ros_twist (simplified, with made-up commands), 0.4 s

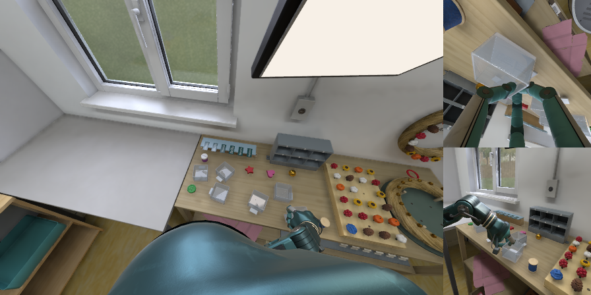R 184 -374 59, 53 -19 -83, 32 95 -1, 0, tips 0 -10 153, 7 4 151, -6 4 152. Base. Camera 101 -25 765, 59 -21 -78, -33 -94 0

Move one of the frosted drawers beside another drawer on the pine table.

twist: {linear: {x: -0.007, y: -0.028, z: -0.022}, angular: {x: -0.06, y: 0.05, z: -0.03}}
gripper: {position: 0.010}
thumb: {thumb_x: 0.000, thumb_y: 0.003, thumb_z: 0.000}
index: {index_x: 0.000, index_y: 0.000, index_z: 0.002}
middle: {middle_x: -0.002, middle_y: 0.000, middle_z: 0.000}
cmd_vel: {linear: {x: 0.000, y: 0.000}, angular: {z: 0.000}}
